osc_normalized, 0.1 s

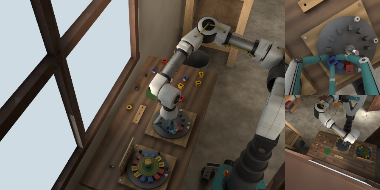R 446 114 55, 1 -8 -100, -82 -58 4, 22, tips 0 -18 199, 14 9 199, -15 8 199. Base. Camera 147 951 1386, 30 -56 -77, -89 -46 0

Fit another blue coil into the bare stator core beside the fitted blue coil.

[0.001, 0.001, -0.013, 0.000, 0.000, 0.000, 0.92, 0.000, 0.000, 0.000, 0.000, 0.000, 0.000, 0.000, 0.000, 0.000, 0.000, 0.000, 0.000]
